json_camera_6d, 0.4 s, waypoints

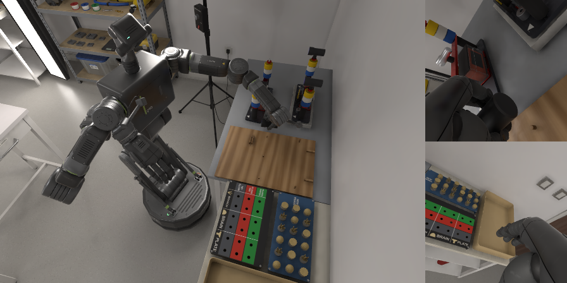R -177 79 806, 5 61 79, 84 40 -37, 96, tips 15 -12 123, 21 106 124, 4 106 125, -13 107 122, -28 104 102. L 302 -82 1341, -22 54 81, -27 77 -58, 12, tips 15 -32 123, 24 -59 125, 8 -59 125, -10 -42 56, -22 -42 51. Base. Camera 1126, -5 -61 -79
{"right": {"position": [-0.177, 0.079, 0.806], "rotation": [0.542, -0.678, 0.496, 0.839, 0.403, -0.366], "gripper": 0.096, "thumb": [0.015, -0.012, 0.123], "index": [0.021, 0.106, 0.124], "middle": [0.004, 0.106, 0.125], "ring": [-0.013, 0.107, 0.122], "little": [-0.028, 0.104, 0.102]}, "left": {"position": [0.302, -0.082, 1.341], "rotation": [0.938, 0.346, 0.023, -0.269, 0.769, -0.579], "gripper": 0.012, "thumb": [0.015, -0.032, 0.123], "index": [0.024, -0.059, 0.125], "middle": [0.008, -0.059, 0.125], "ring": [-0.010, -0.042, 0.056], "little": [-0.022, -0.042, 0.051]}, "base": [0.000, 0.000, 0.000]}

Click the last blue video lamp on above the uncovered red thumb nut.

{"right": {"position": [-0.177, 0.079, 0.806], "rotation": [0.542, -0.678, 0.497, 0.839, 0.403, -0.366], "gripper": 0.096, "thumb": [0.015, -0.012, 0.123], "index": [0.021, 0.106, 0.124], "middle": [0.004, 0.106, 0.125], "ring": [-0.013, 0.107, 0.122], "little": [-0.028, 0.104, 0.102]}, "left": {"position": [0.299, -0.203, 1.246], "rotation": [0.936, 0.352, 0.015, -0.279, 0.768, -0.576], "gripper": 0.000, "thumb": [0.021, -0.069, 0.105], "index": [0.020, -0.039, 0.117], "middle": [0.005, -0.039, 0.114], "ring": [-0.011, -0.042, 0.056], "little": [-0.021, -0.042, 0.050]}, "base": [0.000, 0.000, 0.000]}
